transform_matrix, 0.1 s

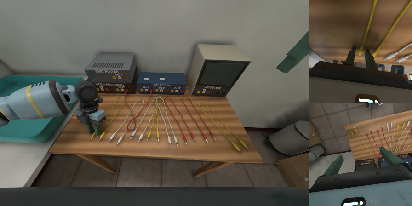R 400 -334 372, 0 0 -100, 0 100 0, 110. L 424 290 15, -39 11 -91, -27 -96 0, 28. Base. Head 0 49. Camera 201 0 481, 66 0 -75, 0 -100 0
right matrix: -1.000 -0.001 0.001 0.400 -0.001 1.000 0.000 -0.334 -0.001 0.000 -1.000 0.372; gripper: 0.110
left matrix: 0.880 -0.268 -0.393 0.424 -0.245 -0.963 0.108 0.290 -0.408 0.001 -0.913 0.015; gripper: 0.028
base: 0.000 0.000 0.000
head: 0.000 0.852

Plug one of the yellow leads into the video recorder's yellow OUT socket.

right matrix: -1.000 -0.001 0.001 0.401 -0.001 1.000 0.000 -0.334 -0.001 0.000 -1.000 0.372
left matrix: 0.880 -0.268 -0.393 0.424 -0.246 -0.963 0.107 0.290 -0.407 0.003 -0.914 0.012
